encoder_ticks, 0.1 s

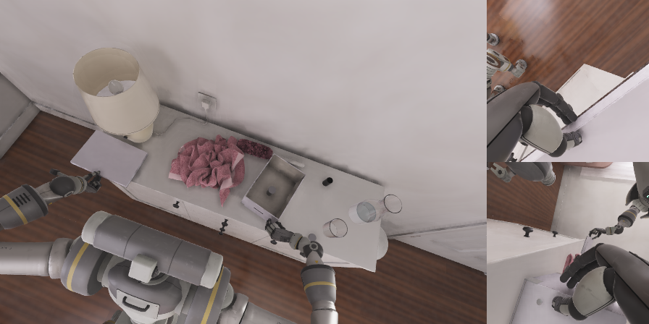R joints 85 101 -75 112 -19 53 10, 547 -343 56, 71 41 -58, -51 86 0, 20, tips 13 23 104, 17 55 105, 4 55 105, -10 56 102, -23 58 92. L joints 95 119 -83 139 -107 45 26, 482 430 46, 86 -4 -50, 50 -3 86, 15, tips 12 -26 104, 19 -52 105, 8 -55 105, -9 -36 47, -18 -35 43. Torso joints 108. Camera 321 -141 1114, 39 1 -92, 32 -94 13
3020,3193,1195,3321,1830,2653,2163,20,13,23,104,17,55,105,4,55,105,-10,56,102,-23,58,92,3130,3399,1105,3630,834,2559,2342,15,12,-26,104,19,-52,105,8,-55,105,-9,-36,47,-18,-35,43,108

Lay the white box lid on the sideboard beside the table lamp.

3020,3192,1195,3320,1830,2653,2162,20,12,23,104,18,56,105,4,55,105,-10,56,102,-23,58,92,3126,3380,1086,3625,794,2551,2378,0,18,-56,90,17,-38,99,4,-37,96,-9,-35,47,-18,-35,43,108
